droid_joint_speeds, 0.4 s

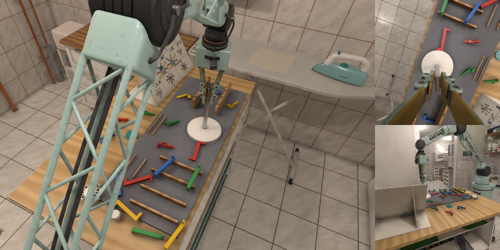R joints 10 39 80 0 62 168, 893 -151 1049, 0 0 -100, -4 100 0, 17. Torso joints 60. Base. Camera 70 -247 1726, 68 15 -72, 24 -97 3

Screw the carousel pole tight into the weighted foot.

[0.00, 0.00, 0.00, 0.00, 0.00, 0.00, 0.84, 0.000, 0.000, 0.000, 0.000]
